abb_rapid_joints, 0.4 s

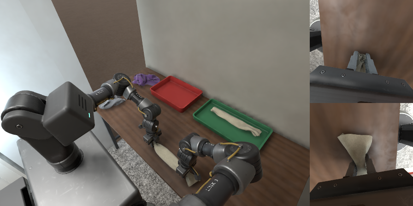R joints 81 8 -120 99 -60 -14 90, 424 -83 832, 0 0 -100, -100 -1 0, 23. L joints 78 25 -115 105 -63 -18 78, 430 186 832, 0 0 -100, 100 1 0, 22. Torso joints 825. Base. Camera 98 -310 1755, 44 58 -68, 73 -67 -9
T_ROB_R: MoveAbsJ [81.1,7.5,-120.5,99.2,-60.0,-13.6,89.8], vmax, fine, tool0;
T_ROB_R: g_MoveTo 22.7;
T_ROB_L: MoveAbsJ [77.8,25.0,-114.9,104.9,-63.3,-18.1,78.5], vmax, fine, tool0;
T_ROB_L: g_MoveTo 21.9;
Set_torso [825.0];
Set_base [0.0,0.0,0.0];

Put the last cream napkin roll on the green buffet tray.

T_ROB_R: MoveAbsJ [81.0,7.6,-120.5,99.0,-59.8,-13.6,89.5], vmax, fine, tool0;
T_ROB_R: g_MoveTo 12.8;
T_ROB_L: MoveAbsJ [77.7,25.0,-114.9,104.7,-63.2,-18.2,78.3], vmax, fine, tool0;
T_ROB_L: g_MoveTo 13.7;
